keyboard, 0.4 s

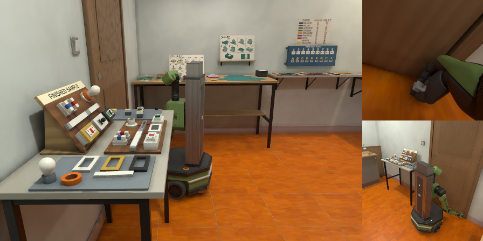R -487 1167 2455, -27 96 10, -88 -29 37, 21, tips 15 28 125, 24 64 126, 6 64 125, -10 40 66. Base. Camera 1200, 0 28 96, 100 1 0

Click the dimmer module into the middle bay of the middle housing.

> d3 r7 s1 x17 thumb 1 17 -6 index -2 -9 -3 middle -1 -8 -3 ring 0 0 -4
